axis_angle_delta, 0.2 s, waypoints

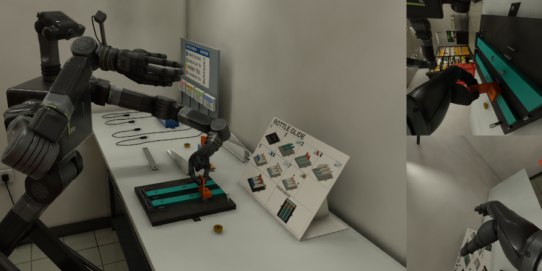R 472 -246 546, 83 54 -11, 54 -84 -8, 96, tips 15 -12 123, 21 106 124, 4 106 125, -13 107 122, -28 104 102. L 532 -11 86, 27 -70 -67, 91 41 -6, 4, tips 13 -39 124, 23 -59 126, 6 -58 126, -10 -43 56, -22 -42 51. Base. Camera 688 -1245 721, -12 93 -35, 99 13 2

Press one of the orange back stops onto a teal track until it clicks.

right position: -0.1 0.0 0.0; rotation: -0.31 -0.95 -0.03 0.3
left position: 0.0 0.0 2.1; rotation: -0.16 -0.95 -0.27 0.1; gripper: 2.1; thumb: 0.1 1.1 0.0; index: 0.0 -0.8 0.0; middle: 0.0 -0.8 0.0; ring: 0.0 0.2 0.4; little: 0.0 0.2 0.4
base: 0.0 0.0 0.0
